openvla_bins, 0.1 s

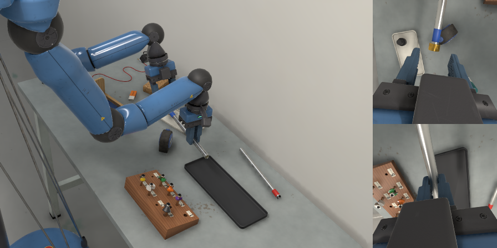R 22 48 1592, -8 79 61, 87 -24 43, 15. L -69 -92 1684, 18 90 40, -88 33 -35, 54. Base. Camera 1945, 6 -79 -61

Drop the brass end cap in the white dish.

128 128 128 128 128 128 1 130 138 133 128 128 128 146 128 128 128
